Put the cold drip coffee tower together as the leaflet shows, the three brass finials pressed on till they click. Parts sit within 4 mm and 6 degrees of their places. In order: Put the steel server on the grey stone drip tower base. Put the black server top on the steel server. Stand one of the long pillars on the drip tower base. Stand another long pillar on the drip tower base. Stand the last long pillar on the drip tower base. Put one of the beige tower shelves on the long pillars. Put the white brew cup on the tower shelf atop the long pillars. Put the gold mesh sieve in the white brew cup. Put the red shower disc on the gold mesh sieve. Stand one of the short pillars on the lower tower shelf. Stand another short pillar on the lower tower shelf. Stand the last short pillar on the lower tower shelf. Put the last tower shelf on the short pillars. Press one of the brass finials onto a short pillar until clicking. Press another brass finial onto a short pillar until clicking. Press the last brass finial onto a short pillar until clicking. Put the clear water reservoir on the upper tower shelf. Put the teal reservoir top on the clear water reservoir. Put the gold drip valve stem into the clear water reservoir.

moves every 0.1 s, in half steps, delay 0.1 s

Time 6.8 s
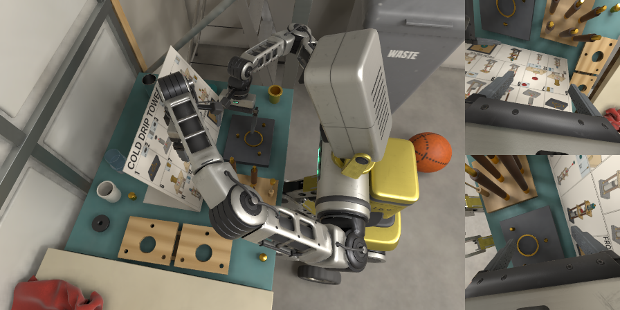C563 R495713384490592462403500526110e550681454 L466674349500600500482500402110e499631286

R475438505494518501500
R464416509493526502474
R453404510492532504500
R449402512491534505500
R442402514488534508500
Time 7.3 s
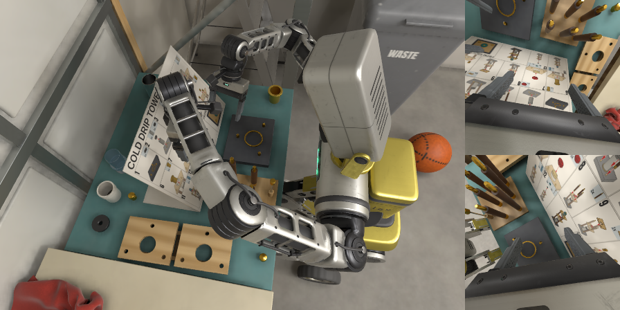C563 R485692386479589460412501547084e545675453 L465674349500600500482500402110e498631286

R435406514487534510500
R426414514484532513500
R419424514482528516500e476474483
R415438518483524517500e477482484
R414448526485520519500e479490485
